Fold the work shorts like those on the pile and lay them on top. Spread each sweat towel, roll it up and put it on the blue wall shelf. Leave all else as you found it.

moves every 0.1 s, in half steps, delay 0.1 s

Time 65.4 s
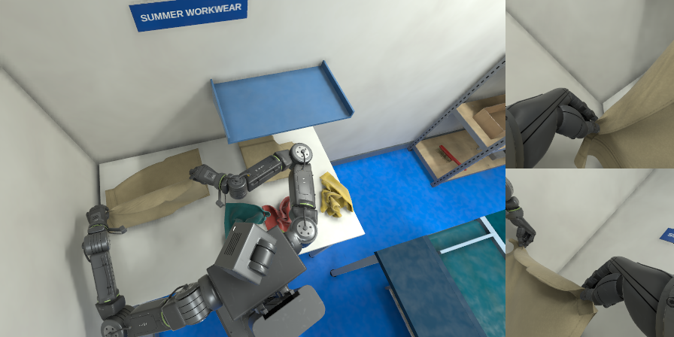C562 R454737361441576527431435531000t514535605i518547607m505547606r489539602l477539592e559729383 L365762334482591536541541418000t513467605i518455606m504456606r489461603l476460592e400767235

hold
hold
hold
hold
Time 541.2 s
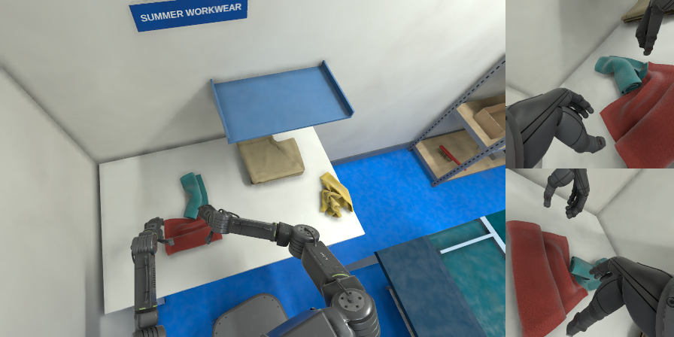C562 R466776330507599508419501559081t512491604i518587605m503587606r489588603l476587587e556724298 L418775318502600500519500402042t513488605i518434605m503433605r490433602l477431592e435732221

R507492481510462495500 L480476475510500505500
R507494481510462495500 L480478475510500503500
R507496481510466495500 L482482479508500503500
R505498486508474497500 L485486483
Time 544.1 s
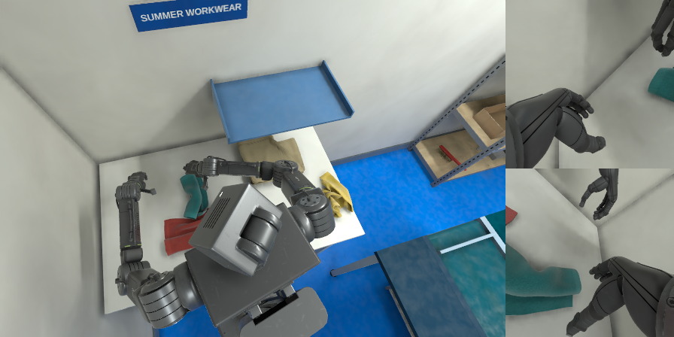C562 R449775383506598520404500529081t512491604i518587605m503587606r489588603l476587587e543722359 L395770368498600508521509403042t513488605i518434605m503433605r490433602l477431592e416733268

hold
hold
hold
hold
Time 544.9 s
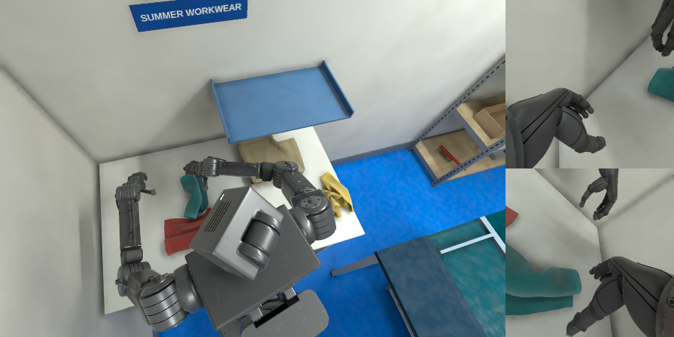C562 R449775383506598520404500529081t512491604i518587605m503587606r489588603l476587587e543722359 L395770368498600508521509403042t513488605i518434605m503433605r490433602l477431592e416733269

R496500498502494500500t500498499i500502499m500503499r500502500l500501499
R490500497502486500500
R482504495504476500500m500502500
R476506496504468502500
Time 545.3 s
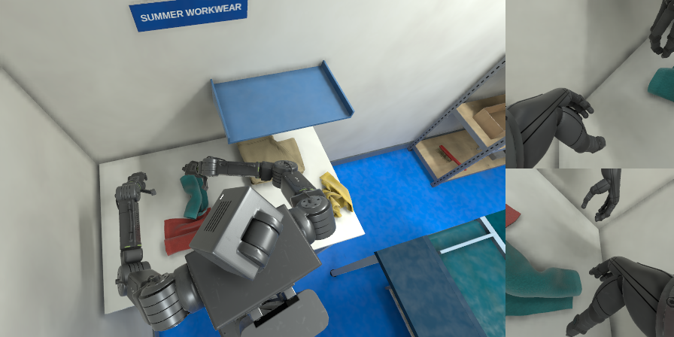C562 R447775383505598521403500522081t512490603i518586605m503590605r489590603l477585587e541721359 L395770368498600508521509403042t513488605i518434605m503433605r490433602l477431592e416733269

R474512496506464502500
R476518496506462500500
R478522496506462500500
R480526495506462502500
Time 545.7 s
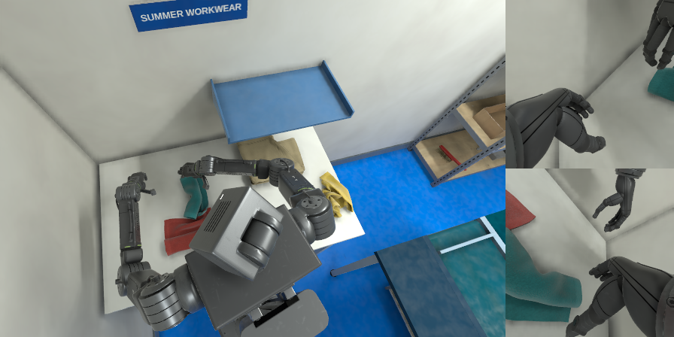C562 R442778382500597525400500501081t512489603i518586605m503590605r489590603l477585587e537719361 L395770368498600508521509403042t513488605i518434605m503433605r490433602l477431592e416733269

R482528497506462502500
R486532499506462502500
R488536499506464500500
R492538501506468502500
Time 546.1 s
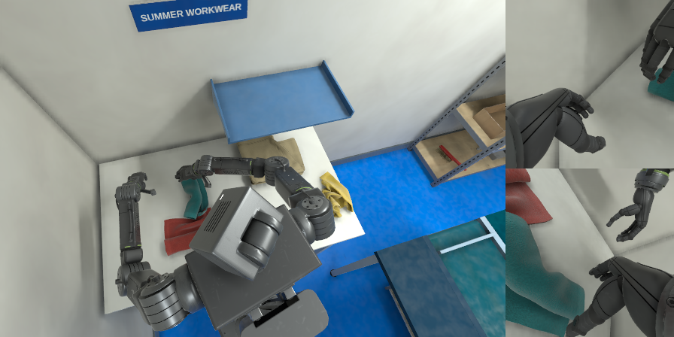C562 R439784382494596527402500480081t512489603i518586605m503590605r489590603l477585587e533717360 L395770368498600508521509403042t513488605i518434605m503433605r490433602l477431592e416733269

R494546498504474502500
R496552498502482502500
R498556498502486502500
R498556500502490500500
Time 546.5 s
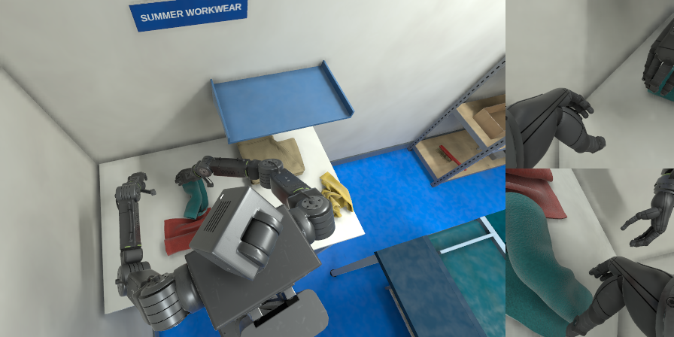C562 R438792383490595528405500467081t512489603i518586605m503590605r489590603l477586587e527719357 L395770368498600508521509403042t513488605i518434605m503433605r490433602l477431592e416733269

R500550500502492500500
R502538498502494500500
R504522498
R504510496
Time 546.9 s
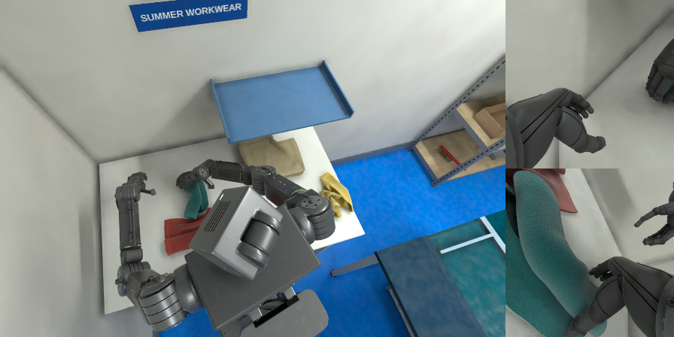C562 R437799383489595528407500464081t512489603i518586605m503590605r489590603l477586587e522721352 L395770368498600508521509403042t513488605i518434605m503433605r490433602l477431592e416733269

hold
R502498498
hold
hold
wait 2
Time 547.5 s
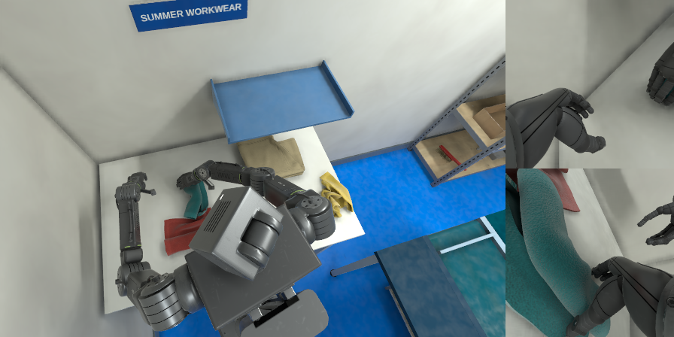C562 R437800383489595528407500464081t512489603i518587605m503590605r489590603l477587586e521722351 L395770368498600508521509403042t513488605i518434605m503433605r490433602l477431592e416733269

hold
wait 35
Rt500511502i500495501m500495500r500495500l500496502
R506496498t500516502i500489501m500489500r500489500l500491504
Rt500516501i500490500m500488500r500489499l500490504
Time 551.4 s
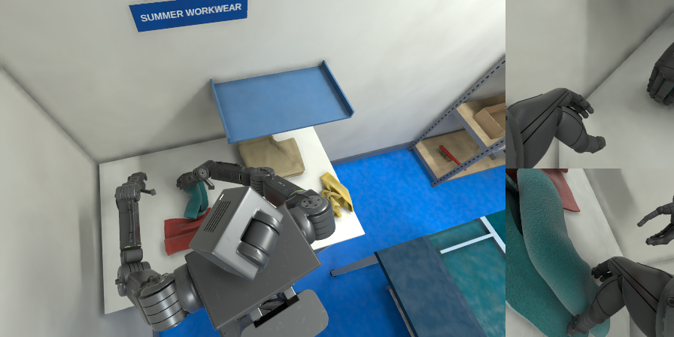C562 R437800383489595528407500464072t512498604i518581607m503584605r489585603l477581589e521722352 L395770368498600508521509403042t513488605i518434605m503433605r490433602l477431592e416733269

R506496500t500511500i500494499m500488500r500490499l500493502
R506496500t500504500i500493499m500490500r500490500l500496500
R506496500t500503500i500497500m500495500r500494500
R506496500i500496500m500496500r500496500l499501499
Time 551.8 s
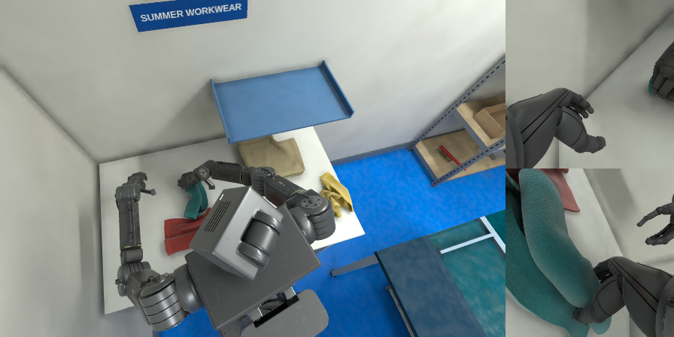C562 R438800383489595528407500463052t512507605i518572605m503572605r489572602l478570593e522722352 L395770368498600508521509403042t513488605i518434605m503433605r490433602l477431592e416733269

R508496499t501505500i500499500m501500500r500496500l499500499
Rt501511500i500496500m500498500r500496500l499500499
R508494497t501516498i500493500m500496499r500496500l499499498
R506494498m500495499r500496500l499499498
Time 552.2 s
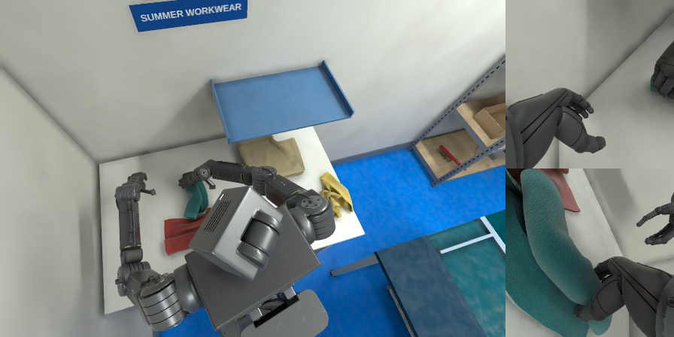C562 R439799383489595528407500464039t513517604i518568606m503569605r490568602l477568594e523722353 L395770368498600508521509403042t513488605i518434605m503433605r490433602l477431592e416733269

Rt500507499i500495500m500495500r500494500l499496498
R506496500t500502500i500497499m500495500r500493500l500495499
R506496500t500499500r500494500
Rt500498501m500497500r500496500l500496500
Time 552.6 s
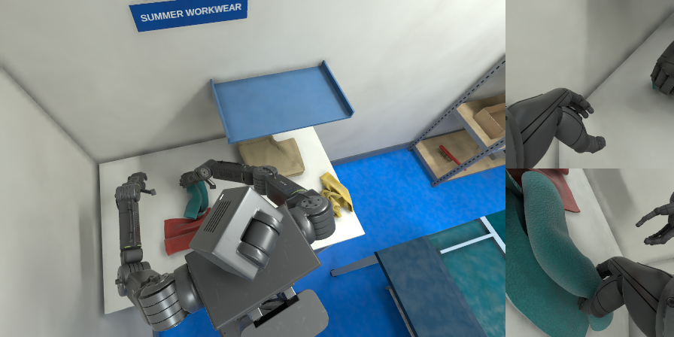C562 R439799383489595528407500464027t513523603i517563605m503563605r490561602l477562591e524722353 L395770368498600508521509403042t513488605i518434605m503433605r490433602l477431592e416733269

Rr500497500
Rt500498501
Rr500498500l500499500
Rl500499500
hold
Ri500500501
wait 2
Ri500499500m500499500r500499500l500499500
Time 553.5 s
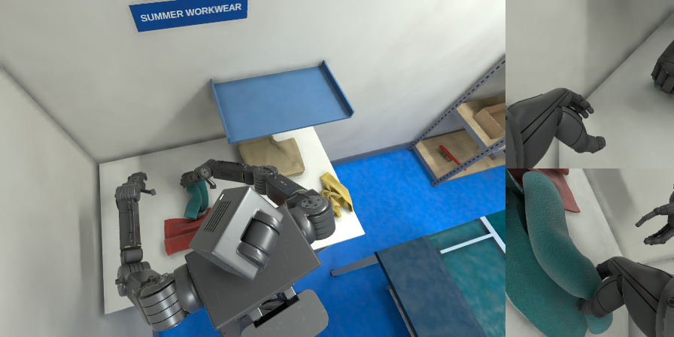C562 R439799383489595528407500464029t513521604i517563605m503561605r490557602l476558592e524722353 L395770368498600508521509403042t513488605i518434605m503433605r490433602l477431592e416733269

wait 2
Rr500499500
R506496500500504502500
R514496505498510502500
R523496510494516504500
R529496512492520505500
